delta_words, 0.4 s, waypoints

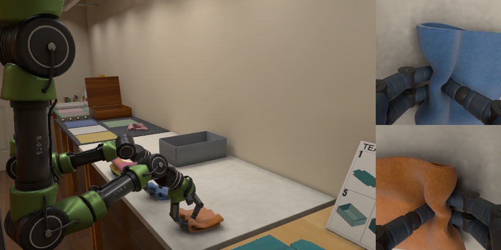R -8 517 927, 19 98 9, -89 21 -41, 8, tips 0 -11 140, 12 14 143, -12 14 143. L -138 518 1171, 18 98 10, 85 -21 49, 6, tips 0 11 140, 12 -13 143, -12 -12 142. Base. Camera 538, -1 21 98, 100 3 0

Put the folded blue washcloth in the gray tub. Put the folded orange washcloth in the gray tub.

R right 4 down 1 away 2 tipaway 1 tipright 3 close 8t500520491i500482493m500481493 L right 4 down 1 away 3 tipaway 2 tipright 3 close 6t500480490i500519494m500517494
